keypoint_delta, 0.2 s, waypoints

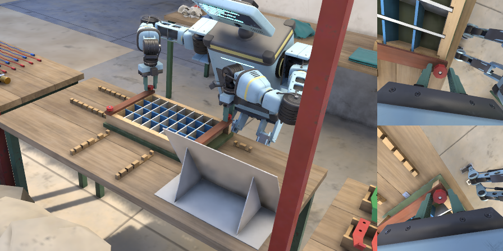R -140 878 1827, 0 100 0, 85 0 52, 39. L 221 879 1570, 1 100 0, 54 -1 84, 39. Base. Camera 960, 3 51 86, 100 -5 0

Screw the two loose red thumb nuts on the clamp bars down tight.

R498501499512500490494498513 L500500499487500508513500496
